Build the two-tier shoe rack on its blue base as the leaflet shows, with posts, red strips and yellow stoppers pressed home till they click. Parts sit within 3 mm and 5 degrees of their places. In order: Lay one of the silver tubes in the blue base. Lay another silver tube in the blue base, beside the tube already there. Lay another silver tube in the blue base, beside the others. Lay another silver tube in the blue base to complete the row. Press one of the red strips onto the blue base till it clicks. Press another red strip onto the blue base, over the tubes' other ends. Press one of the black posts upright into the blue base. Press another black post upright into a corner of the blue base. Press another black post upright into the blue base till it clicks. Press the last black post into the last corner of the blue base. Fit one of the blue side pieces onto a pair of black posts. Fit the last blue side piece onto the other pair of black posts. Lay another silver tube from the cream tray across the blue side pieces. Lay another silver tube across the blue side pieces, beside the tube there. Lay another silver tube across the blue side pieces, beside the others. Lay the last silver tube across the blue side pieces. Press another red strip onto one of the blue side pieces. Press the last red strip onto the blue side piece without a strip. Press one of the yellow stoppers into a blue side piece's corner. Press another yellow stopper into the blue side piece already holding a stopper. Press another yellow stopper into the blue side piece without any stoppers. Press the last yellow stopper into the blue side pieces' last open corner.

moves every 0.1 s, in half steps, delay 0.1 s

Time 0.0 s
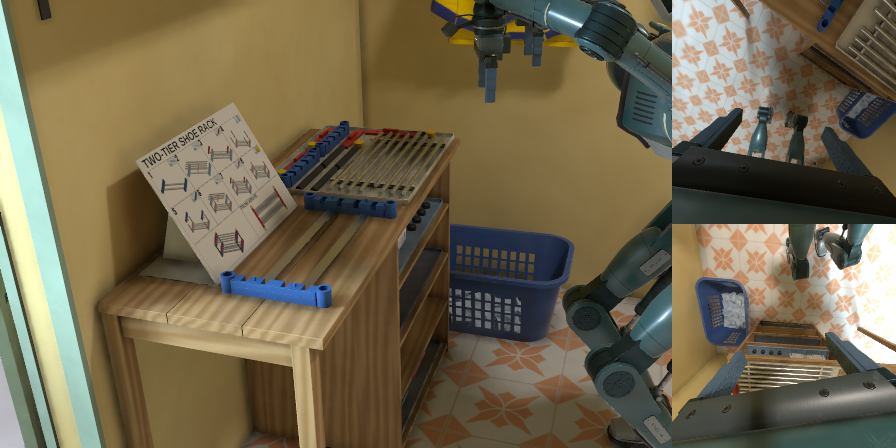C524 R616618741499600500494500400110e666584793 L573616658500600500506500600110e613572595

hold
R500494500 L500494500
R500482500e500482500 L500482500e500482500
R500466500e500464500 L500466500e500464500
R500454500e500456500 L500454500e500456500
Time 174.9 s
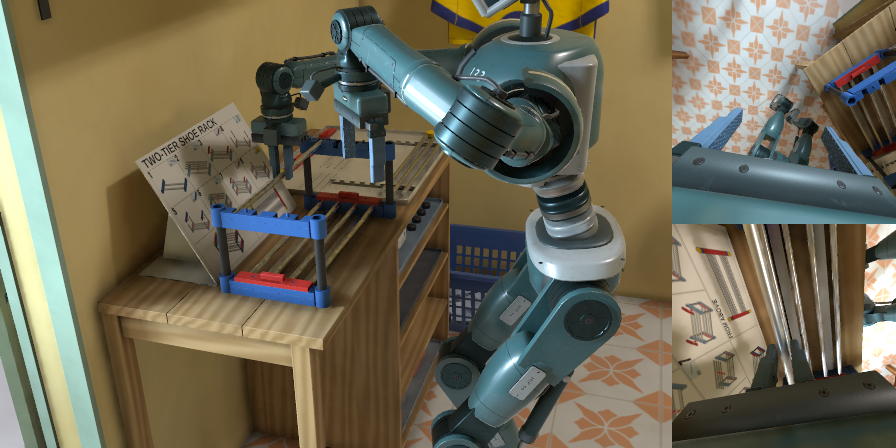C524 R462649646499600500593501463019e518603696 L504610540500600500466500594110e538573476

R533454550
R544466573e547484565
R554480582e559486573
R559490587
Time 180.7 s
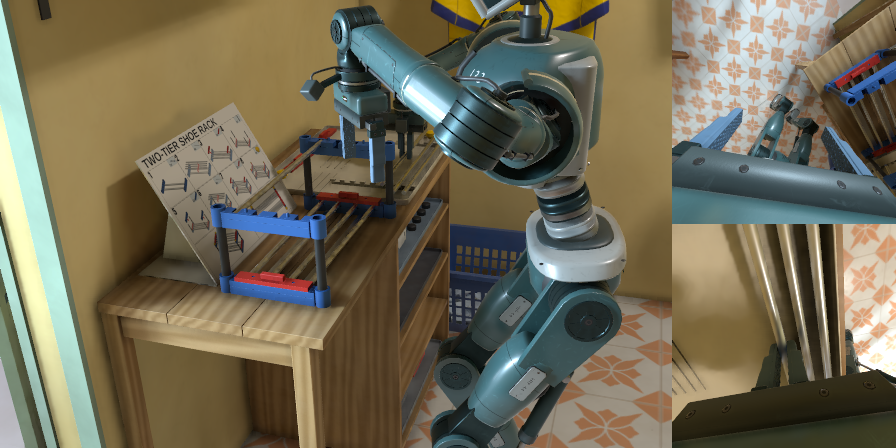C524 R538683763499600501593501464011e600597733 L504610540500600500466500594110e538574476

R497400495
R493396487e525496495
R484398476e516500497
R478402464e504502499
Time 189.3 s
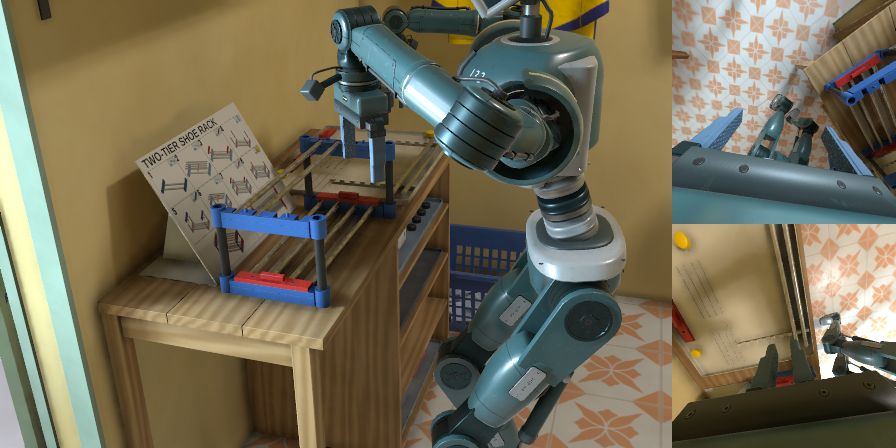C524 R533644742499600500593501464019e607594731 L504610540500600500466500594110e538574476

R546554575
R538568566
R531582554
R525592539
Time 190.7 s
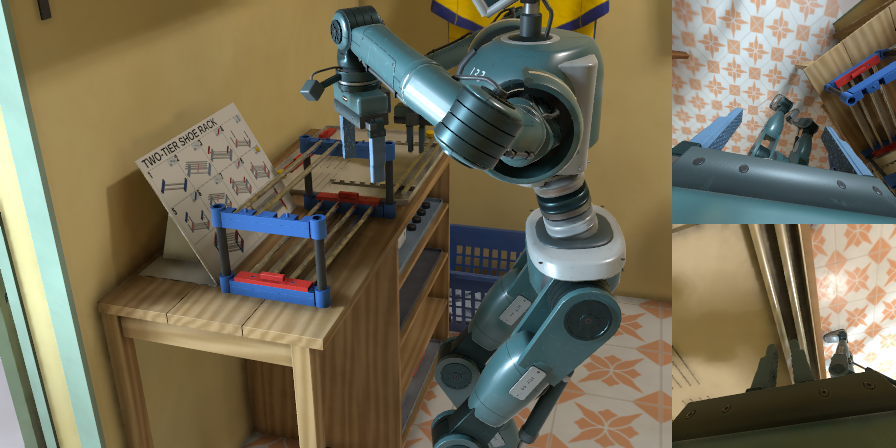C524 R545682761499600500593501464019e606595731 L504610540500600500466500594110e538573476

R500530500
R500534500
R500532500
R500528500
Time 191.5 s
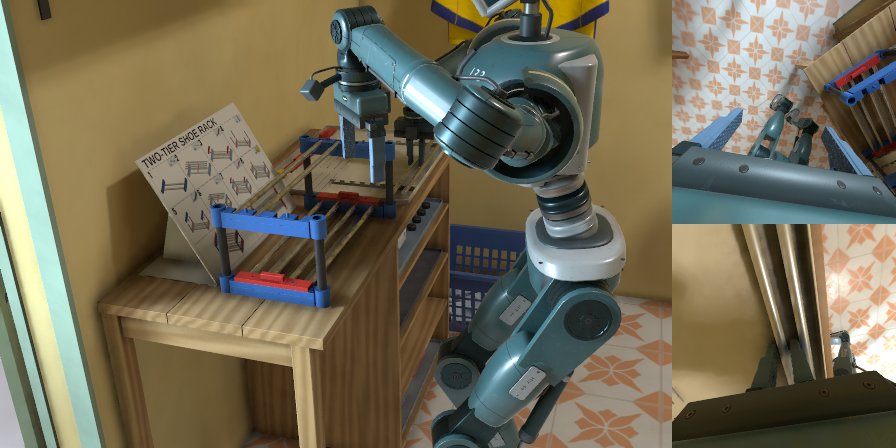C524 R545692761499600500593501464019e601597732 L504610540500600500466500594110e538573476

R500500500500498500481
hold
hold
hold
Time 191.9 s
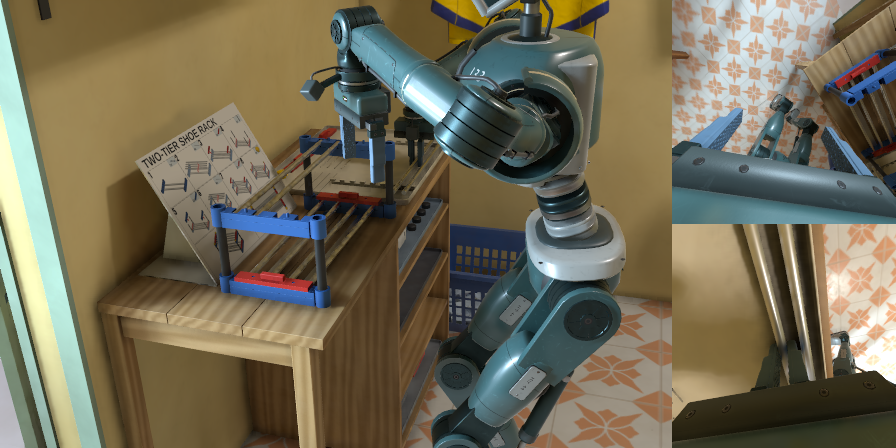C524 R545692761499600500594501465011e601597732 L504610540500600500466500594110e538573476

hold
hold
R500478500
R500454500
R501430498e532494493
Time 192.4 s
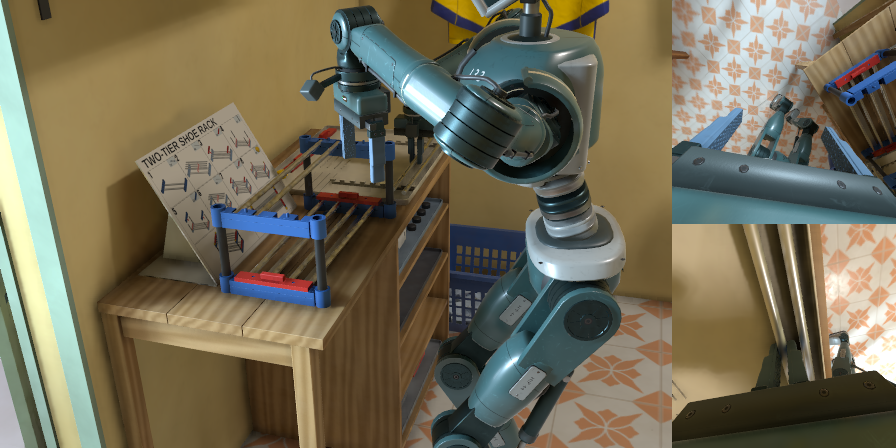C524 R545687761499600501594501465011e604596732 L504610540500600500466500594110e538573476

R499414497e537494489
R494402492e533494489
R491398482
R486400472
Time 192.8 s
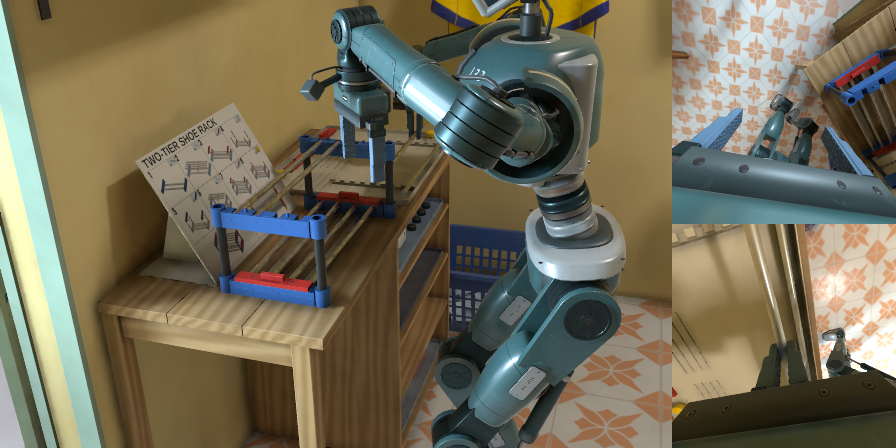C524 R544666759499600501594501465011e611594729 L504610540500600500466500594110e538573476

R479406460
R469418444
R462430434
R457446424
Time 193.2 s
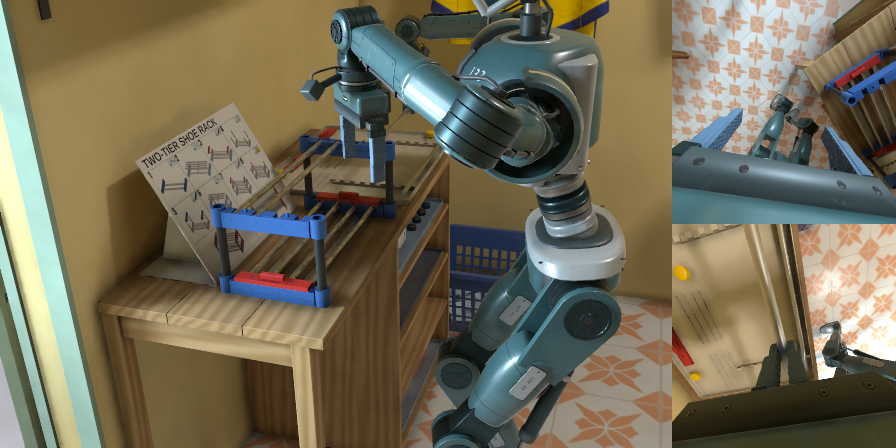C524 R536646745499600501594501465011e611594729 L504610540500600500466500594110e538573476

R453458416500502500500
R450472411
R450484407
R448492406
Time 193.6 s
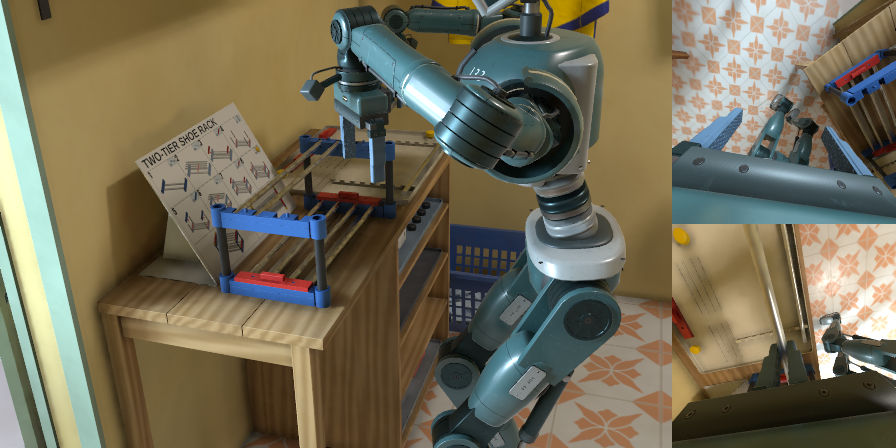C524 R527641728499600501593501464011e601595732 L504610540500600500466500594110e538573476

R448496406
R448496406
R450496407
R450496407
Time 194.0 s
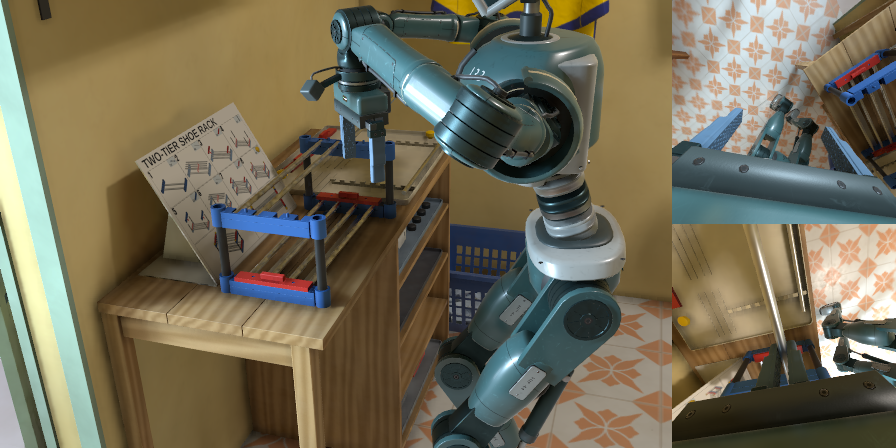C524 R515640707499600501593501464011e584598734 L504610540500600500466500594110e538573476

R449496409e406506494
R448498406e402500486
R448498406
R449502409498502499500
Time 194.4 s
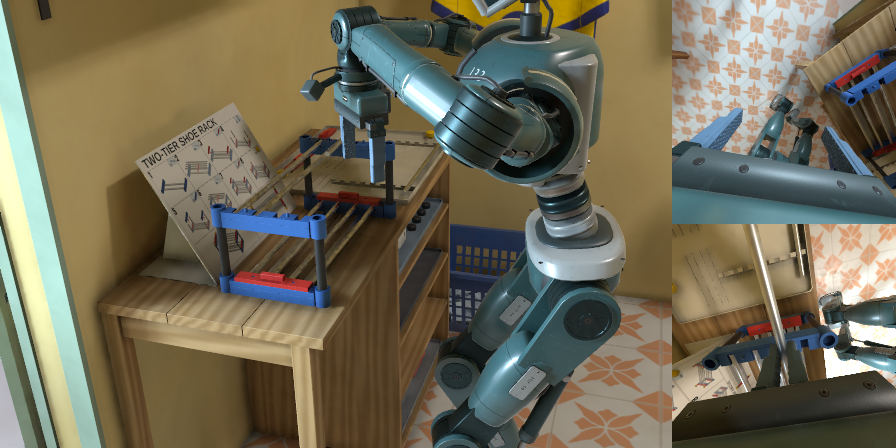C524 R504639686499600501593501464011e562599731 L504610540500600500466500594110e538573476

R453504416
R464508434
R478510457
R490508480
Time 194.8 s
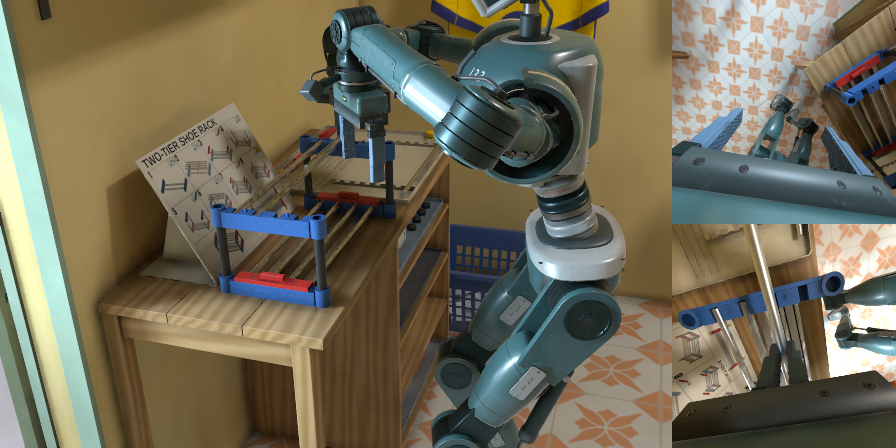C524 R496641671500600500593500463011e547601724 L504610540500600500466500594110e538573476

hold
R500500500
hold
R499500497
R491500481
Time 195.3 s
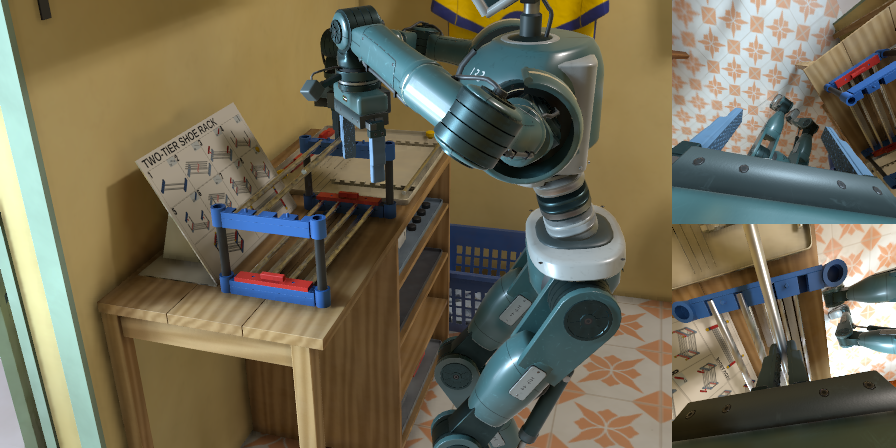C524 R495641670500600500593500463011e546601724 L504610540500600500466500594110e538573476

R483500461502500501500
R477500445
R476500436503500499500e444492459
R474502435503500499500
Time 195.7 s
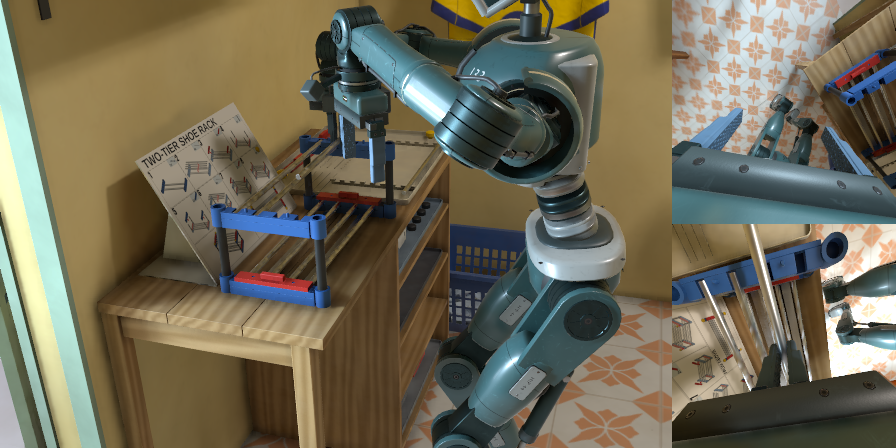C524 R491641661500600501593501463011e535601716 L504610540500600500466500594110e538573476

R475502438
R478504443502498501500
R479504447
R479506452
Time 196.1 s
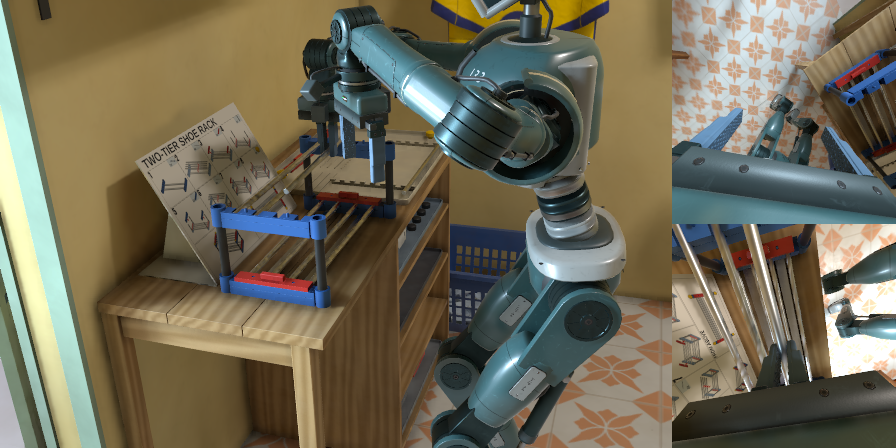C524 R486642647500600503593501464011e525601706 L504610540500600500466500594110e538573476

R482510457500502500500
R489516469
R493520481500500500500
R497524491
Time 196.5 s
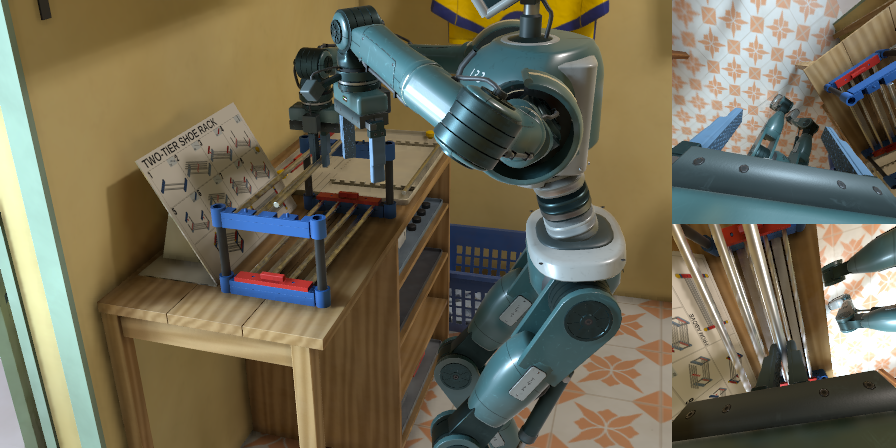C524 R483645639501600503593501463011e521602700 L504610540500600500466500594110e538573476

R499522497
R499518497
R499516496
R499512496497500501500
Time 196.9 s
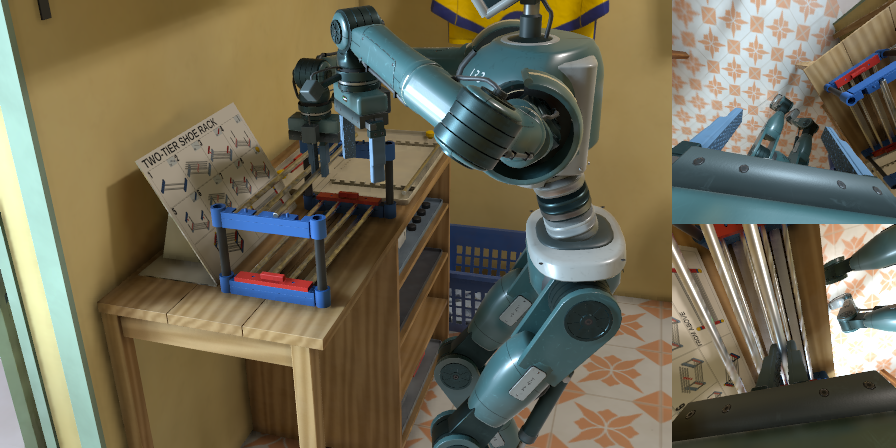C524 R482650638501600503593501463011e521604700 L504610540500600500466500594110e538573476

R499510497
R500510500496500501500
R500510500496500501500
R500506500
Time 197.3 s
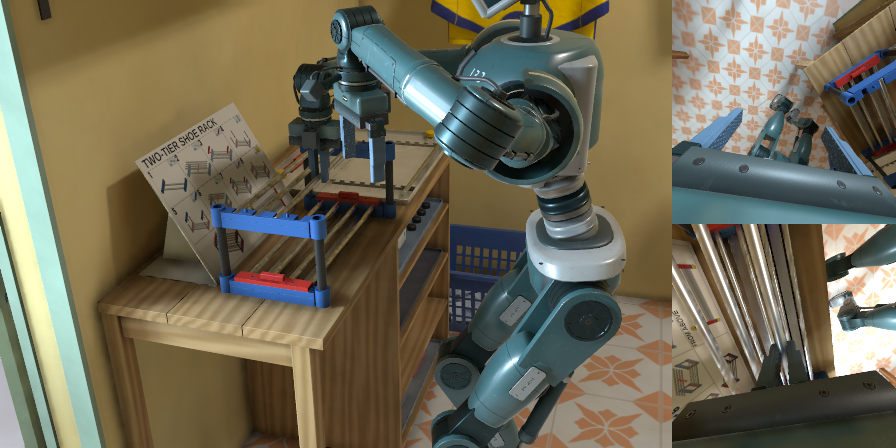C524 R482652637500600500593500463011e521606701 L504610540500600500466500594110e538573476

hold
hold
R499500502500500500510
R499500502500500500508
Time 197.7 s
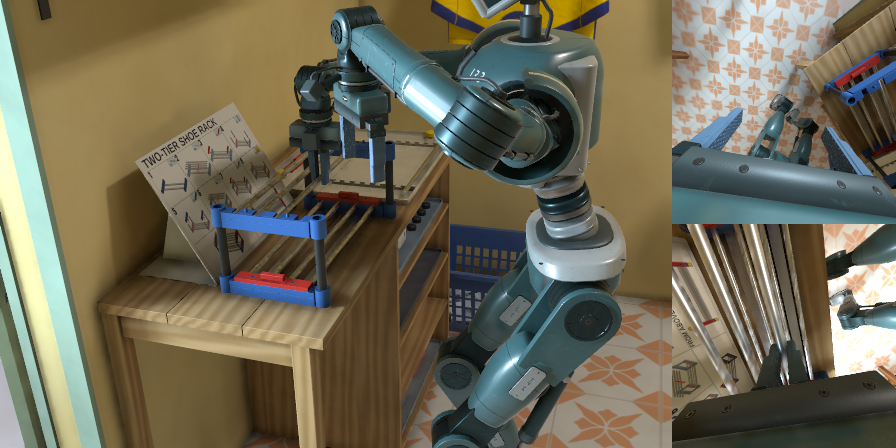C524 R482653638500600500593500463012e522606701 L504610540500600500466500594110e538573476

R500500500
hold
R500498500
R500480500
R503460503
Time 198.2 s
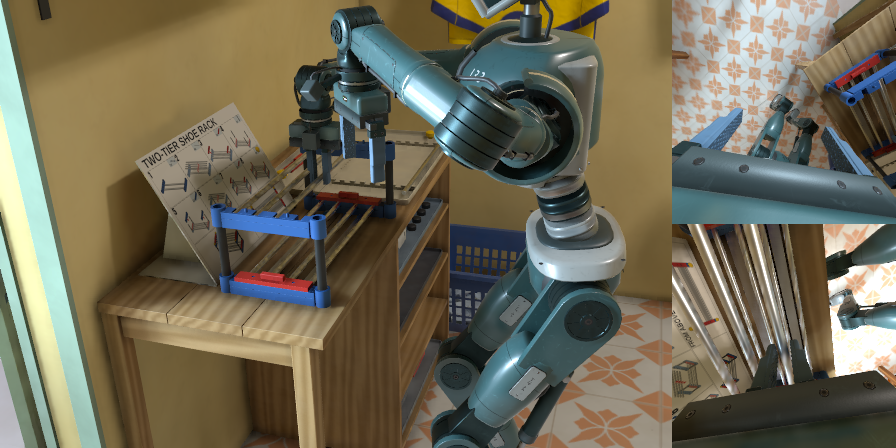C524 R482651638500600500593500463019e522606701 L504610540500600500466500594110e538573476

R516452524
R530454551e532472544
R540466573
R548480586
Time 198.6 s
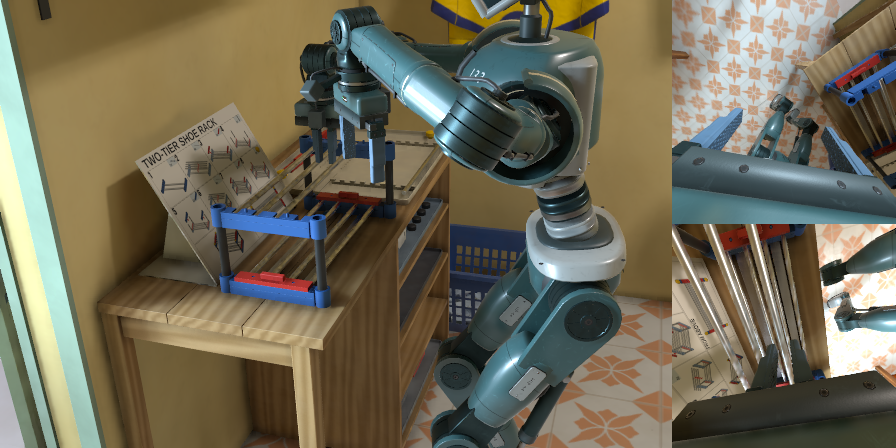C524 R488641648499600500593501463019e528601710 L504610540500600500466500594110e538574476

R553490592
R554496590
R554500590
R551500591
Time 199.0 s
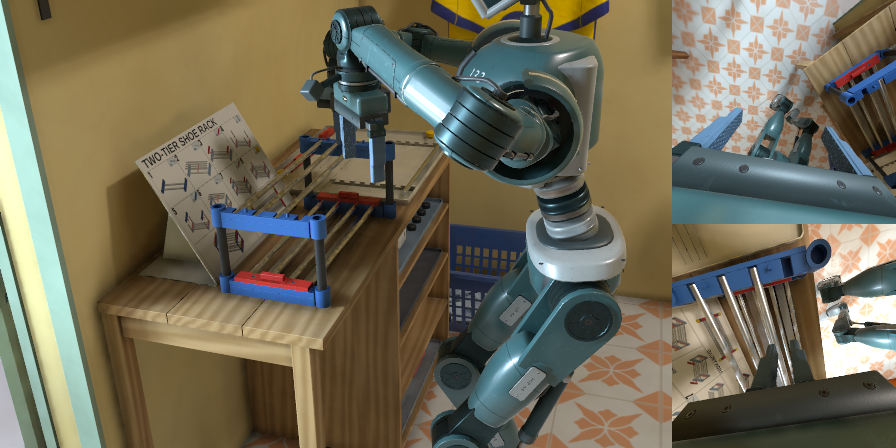C524 R500640668499600500593501463019e547601724 L504610540500600500466500594110e538574476

R551500591
R554502590e608488538
R553502592
R551502591
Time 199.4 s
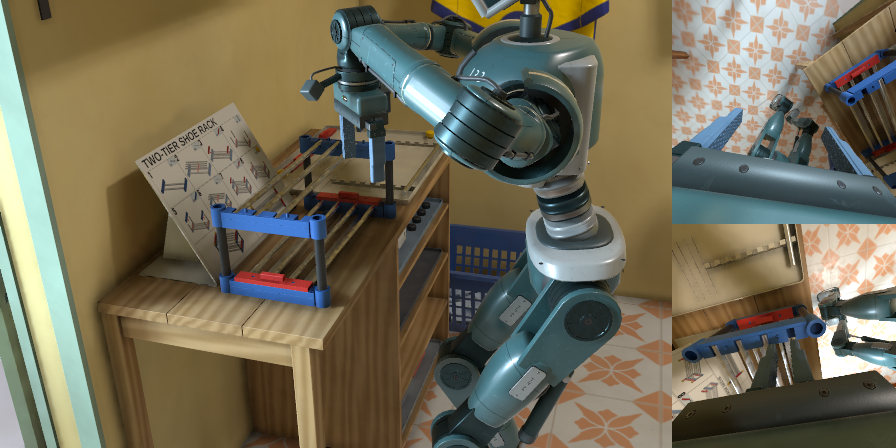C524 R511640689499600500593501463019e571599733 L504610540500600500466500594110e538573476

R551502591
R552502590
R554502590
R553502592502498501500
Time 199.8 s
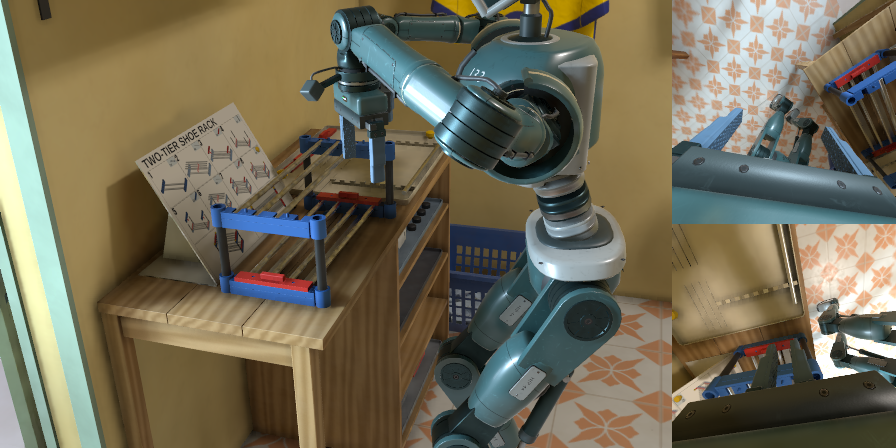C524 R523641709499600500593501463019e593597734 L504610540500600500466500594110e538573476

R551502591
R551504591
R552508590501500498500
R552514590e552496483
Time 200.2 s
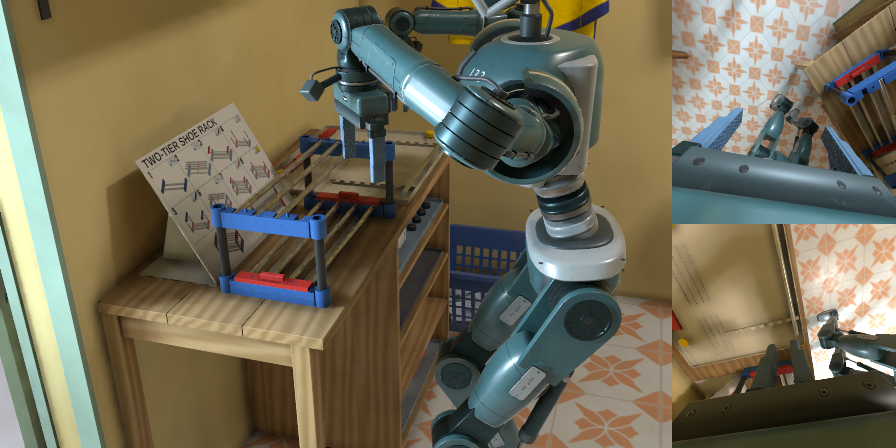C524 R535642729499600500593501464019e610594730 L504610540500600500466500594110e538573476

R550526587e545498483
R547538584e534494485
R543554576e522496490
R538568566
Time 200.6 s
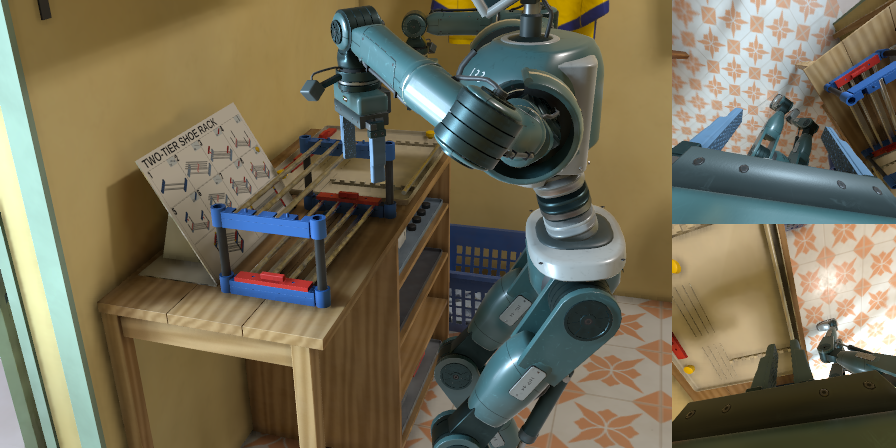C524 R545650748500600500593500464019e617593727 L504610540500600500466500594110e538573476

R529582553
R523592541
R514596528
R509594518
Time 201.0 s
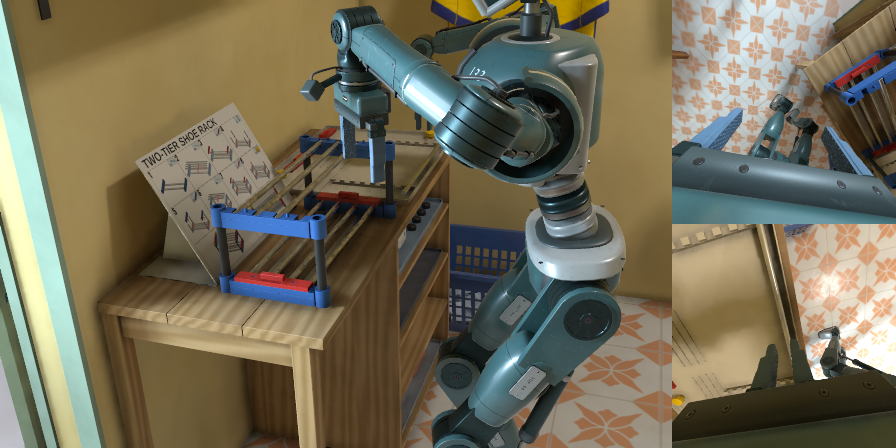C524 R551673758500600500593500464019e616593727 L504610540500600500466500594110e538573476

R504574508
R501548503
R502522501
R500506500
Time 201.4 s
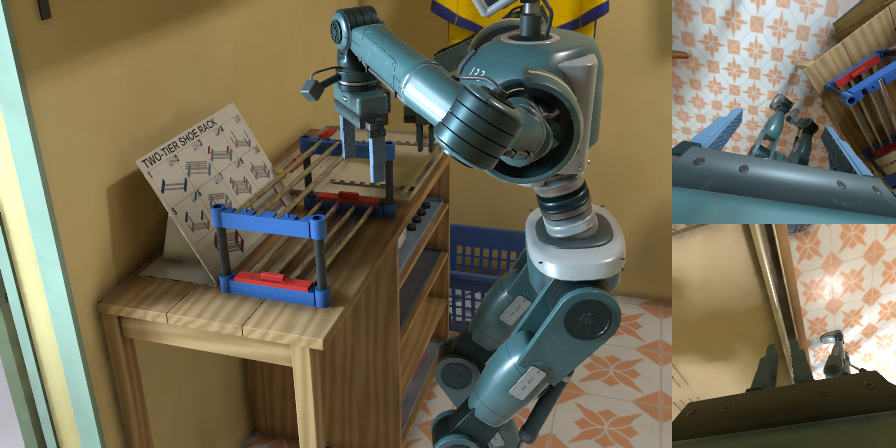C524 R551682759500600501593500464019e612594729 L504610540500600500466500594110e538573476

R498500499
hold
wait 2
R500516500
R500530500
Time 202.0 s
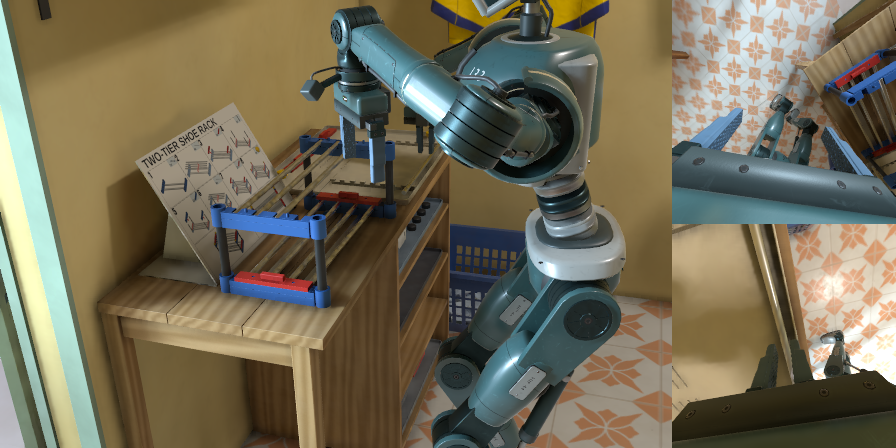C524 R551682759500600501593501464019e611594729 L504610540500600500466500594110e538573476

R500534500e490512505
R500532500
R500528500
R503522499
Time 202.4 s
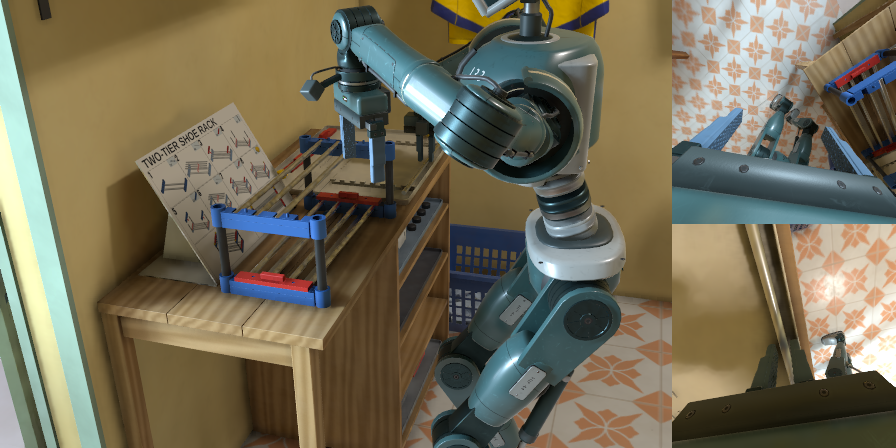C524 R551690759500600501593501464019e608596730 L504610540500600500466500594110e538573476

R503514499
hold
hold
R502502501500500500482
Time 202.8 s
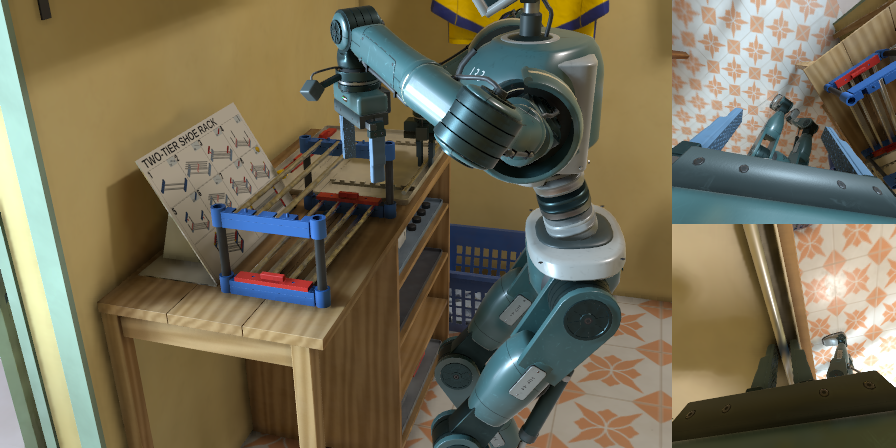C524 R551692759500600501593501464018e608596731 L504610540500600500466500594110e538573476

hold
R500500500
hold
hold
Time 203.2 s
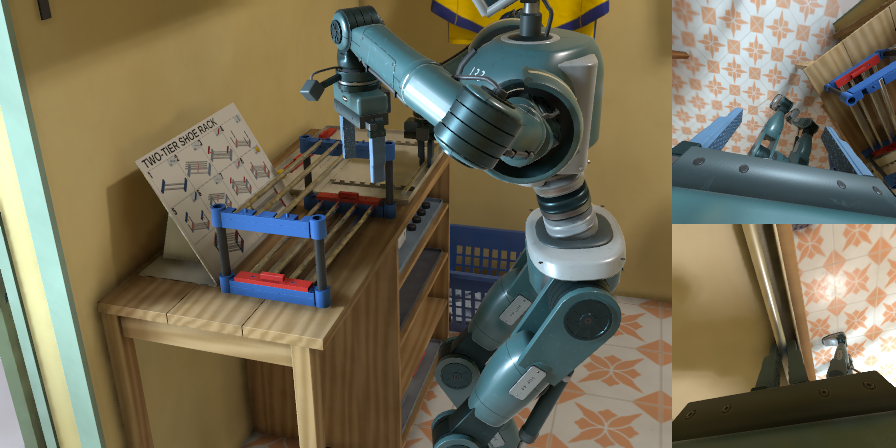C524 R551692759500600501593501464011e608596731 L504610540500600500466500594110e538573476

hold
R500478500
R500454500
R500428500
R498410499
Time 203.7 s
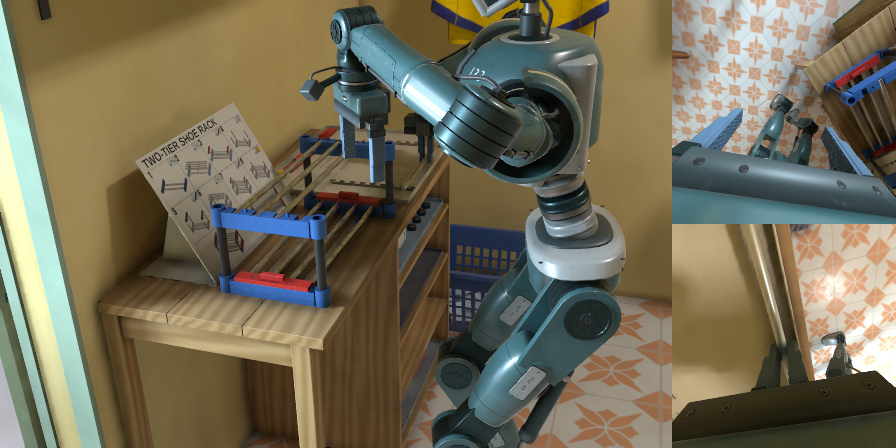C524 R551685759500600501593501464011e612595729 L504610540500600500466500594110e538573476

R495400494
R493396487
R490396478e522502490
R484402466
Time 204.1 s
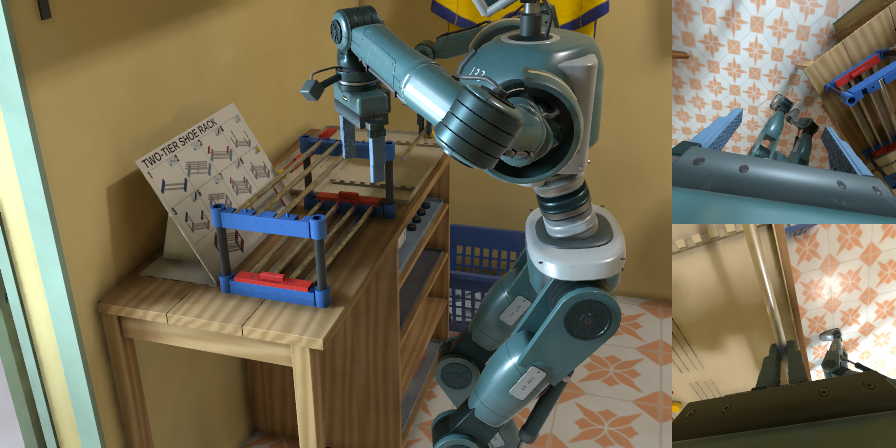C524 R550663757499600501593501464011e618593726 L504610540500600500466500594110e538573476

R474412450
R466424435
R459440422
R456458413
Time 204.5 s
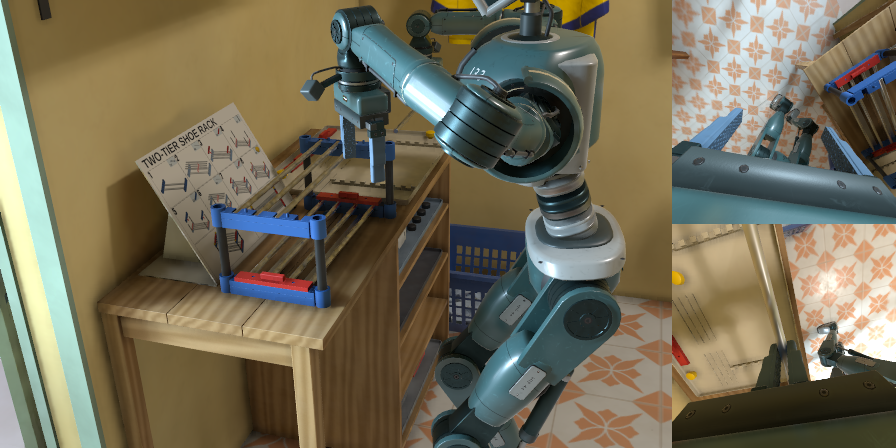C524 R544644744499600501593501464011e617593727 L504610540500600500466500594110e538573476

R453476408
R452488405
R451496403
R451502403
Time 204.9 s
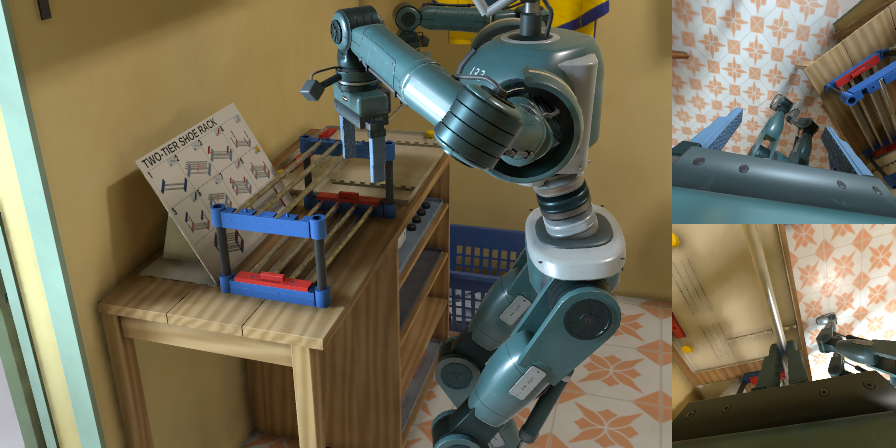C524 R534639724499600501593501464011e606594731 L504610540500600500466500594110e538573476

R453504403
R453504403
R451504403
R451504403
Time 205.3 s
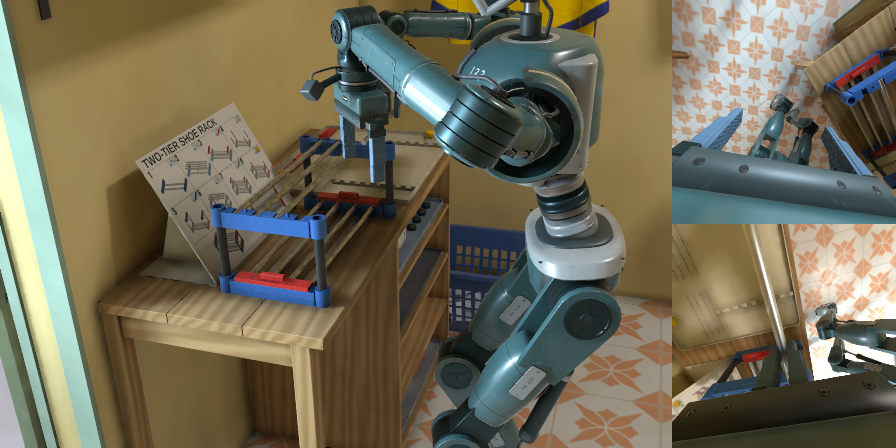C524 R523640702499600501593501464011e587597734 L504610540500600500466500594110e538573476

R451504403
R453502403500502500500e387510486
R452502405e388504475
R454502412
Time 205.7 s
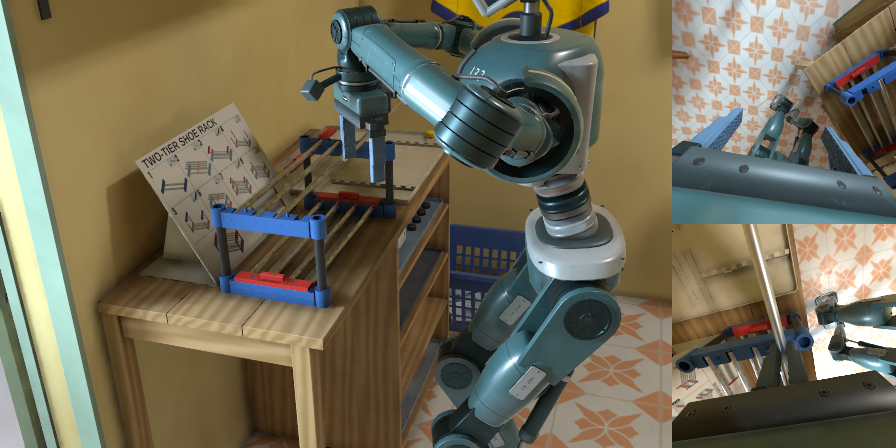C524 R512641680500600501593501463011e562600731 L504610540500600500466500594110e538573476

R465504430
R477502453
R488500477
hold
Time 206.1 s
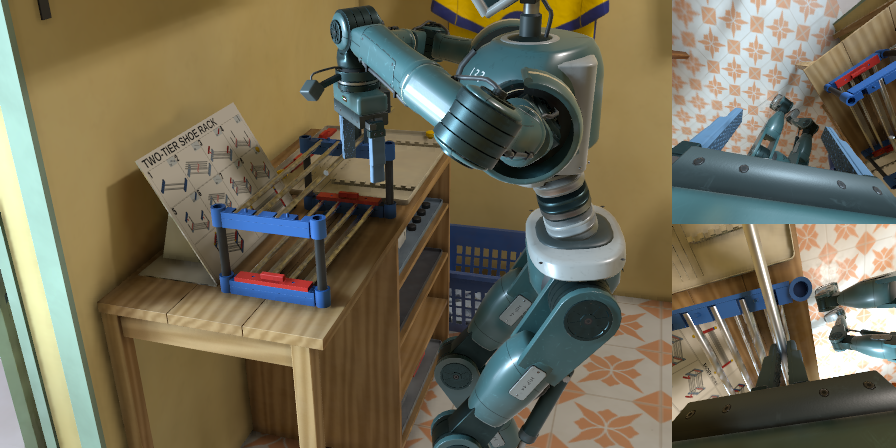C524 R505641667500600501593501463011e549601725 L504610540500600500466500594110e538573476

hold
hold
R492500479
R484500457
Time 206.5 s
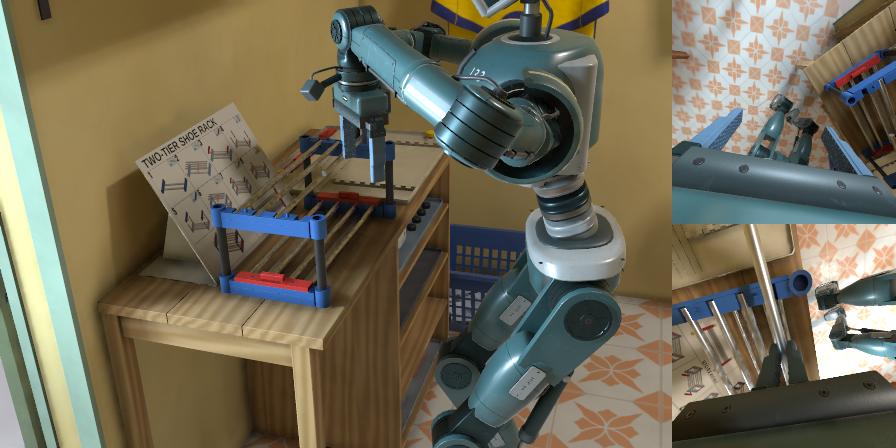C524 R505641666499600501593501463011e547602724 L504610540500600500466500594110e538573476

R477500445503500499500
R474502437
R474502435502500501500
R475502438502500501500e444492451
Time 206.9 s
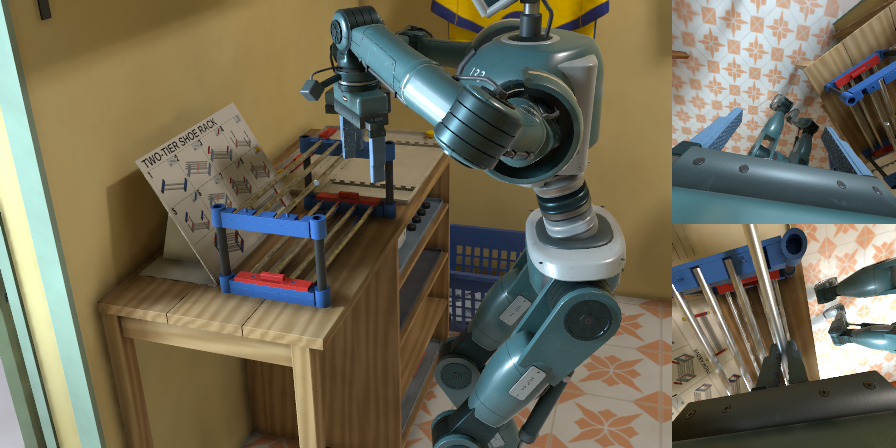C524 R499642651500600502593501463011e534602715 L504610540500600500466500594110e538573476

R478504443503500499500e453476456 Le500500500
R479506445e459476458
R482506450e466488462
R482508457
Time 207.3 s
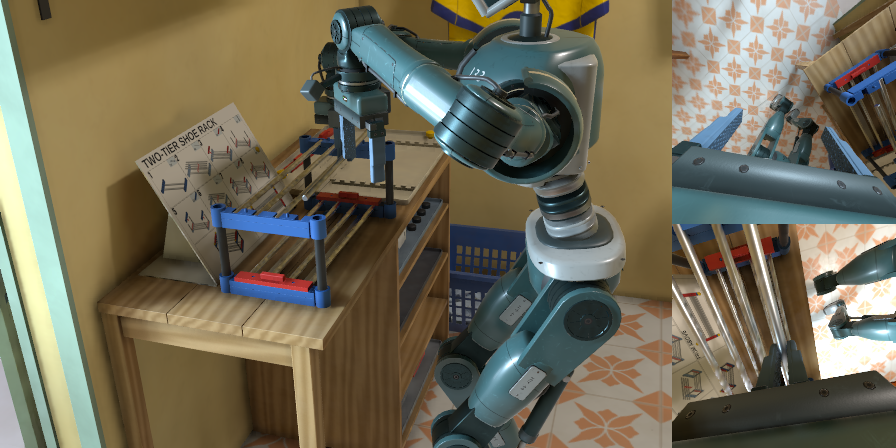C524 R495643639501600504593500463011e524598705 L504610540500600500466500594110e538573476

R487516469
R493520481
R498522493
R499522497
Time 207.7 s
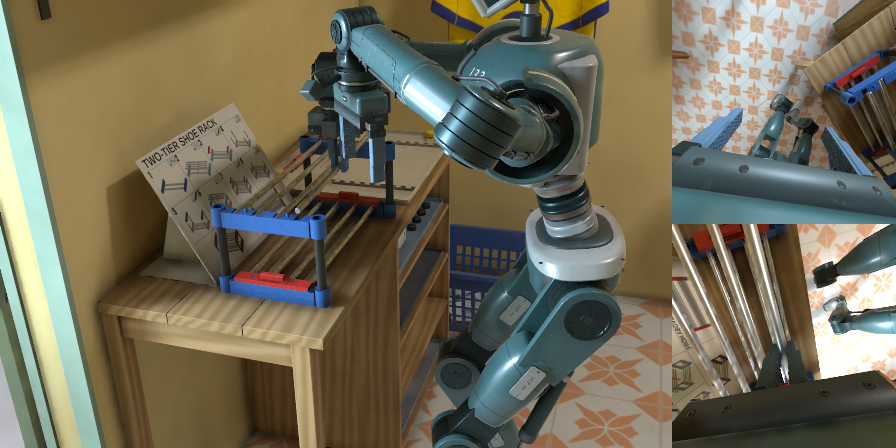C524 R493646634501600503593500463011e521600701 L504610540500600500466500594110e538573476

R499520497
R497516495
R499512496497500501500
R501510498
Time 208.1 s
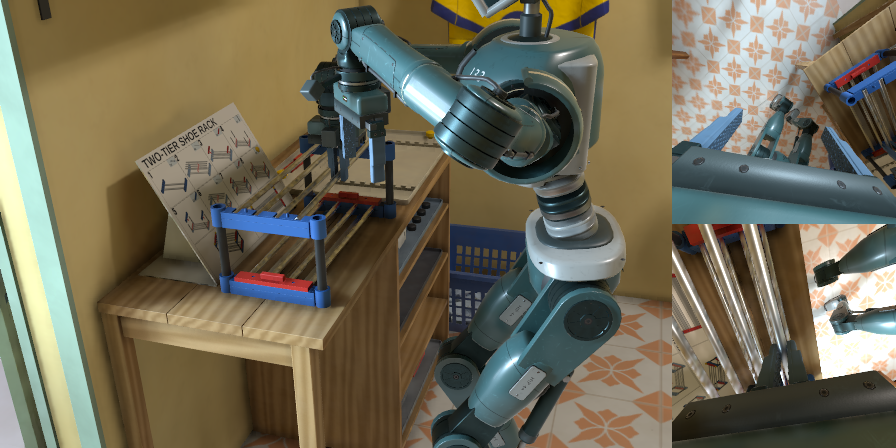C524 R492650633501600503593500463011e521602701 L504610540500600500466500594110e538573476

R500510500496500501500
R500510500495500503500
R500506500
hold
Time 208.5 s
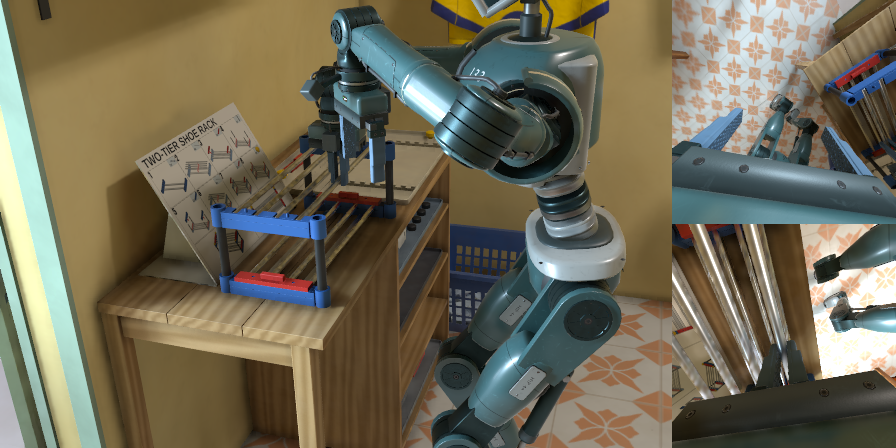C524 R492653633499600500593501463011e522604702 L504610540500600500466500594110e538573476

hold
R500500500500500500510
R499500502500500500508
hold
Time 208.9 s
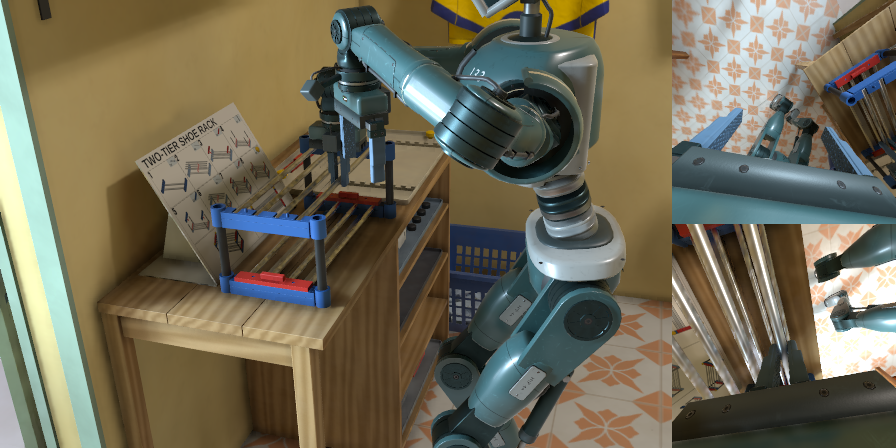C524 R492653633499600500593501463019e522604702 L504610540500600500466500594110e538573476

R500500500
R500492500
R500478500
R500462500
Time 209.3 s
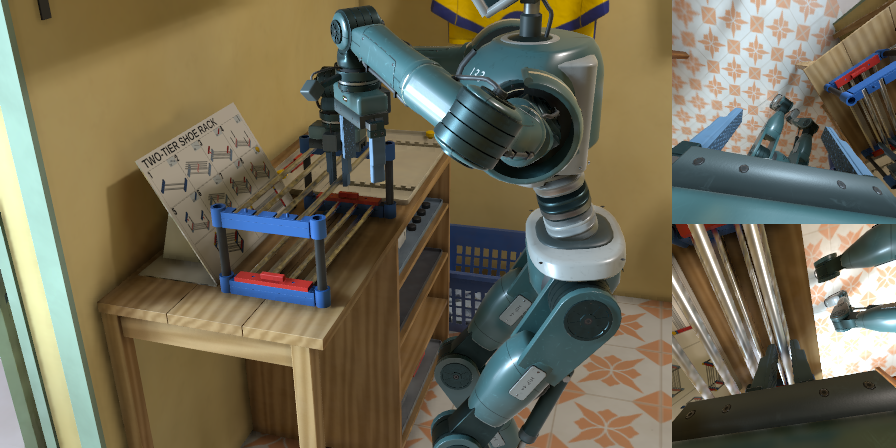C524 R492651634499600500593501463019e522603702 L504610540500600500466500594110e538573476

R500448500
R500448500
R501460498
R500478500
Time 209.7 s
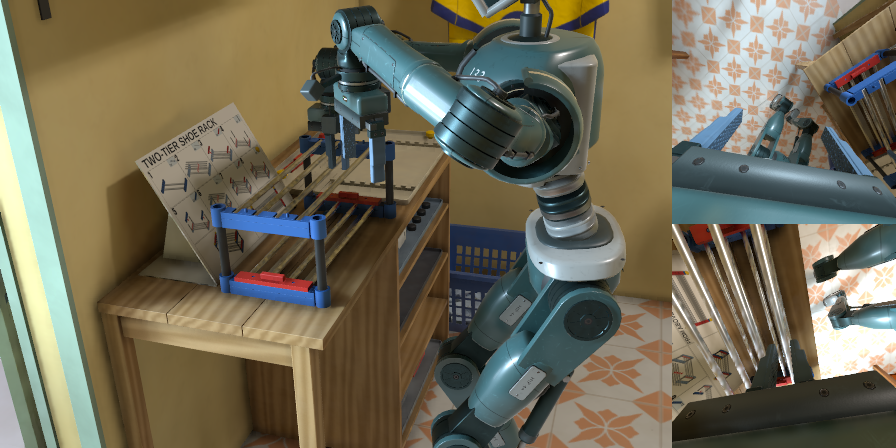C524 R493641634499600500593501463019e522598702 L504610540500600500466500594110e538573476

R500492500
R500498500
hold
hold
